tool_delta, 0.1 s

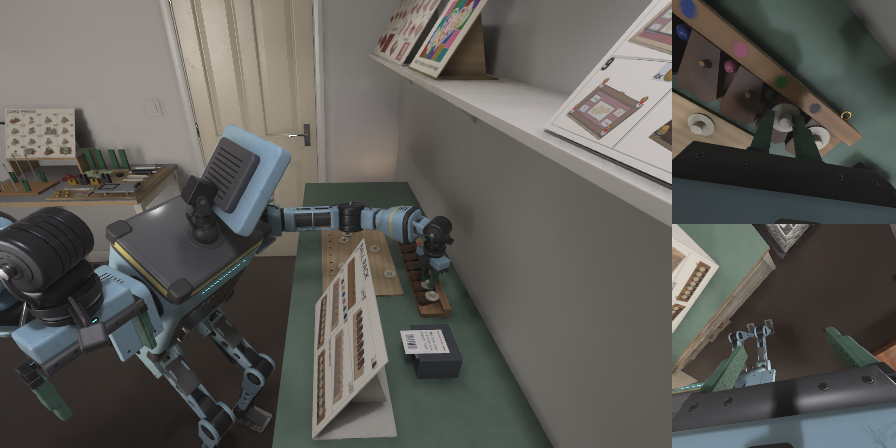R -317 408 292, 0 100 0, -47 0 -88, 110. L 310 739 870, -1 100 1, 44 1 -90, 26. Base. Camera 793, 0 51 86, 100 0 0

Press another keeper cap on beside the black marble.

R500500500 L500501493500500500500 B500500500
